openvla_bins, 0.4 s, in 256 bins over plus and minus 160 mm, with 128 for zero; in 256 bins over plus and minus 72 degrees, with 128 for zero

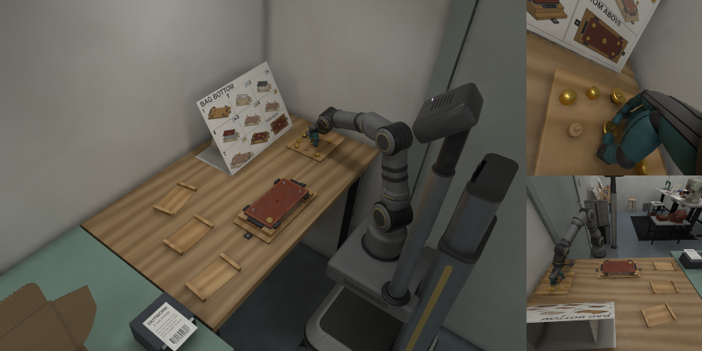R 205 -133 1685, -1 76 65, -22 -64 74, 9, tips 15 24 90, 15 54 92, 6 37 56. Base. Camera 1006, 1 -76 -65

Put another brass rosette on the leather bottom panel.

122 121 107 128 124 124 16 128 128 128 128 128 128 128 128 128 128 128 128
